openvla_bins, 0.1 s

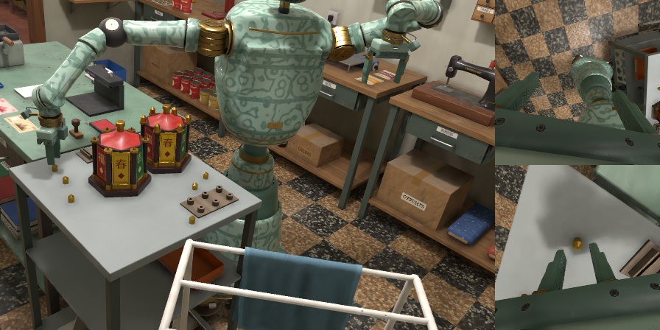R -618 -23 1495, -13 86 50, 4 -50 87, 36. L 422 -271 1479, -13 86 49, -94 5 -33, 110. Base. Camera 852, 13 -86 -50

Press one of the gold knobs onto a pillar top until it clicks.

128 131 130 128 128 128 83 128 128 128 128 128 128 255 128 128 128
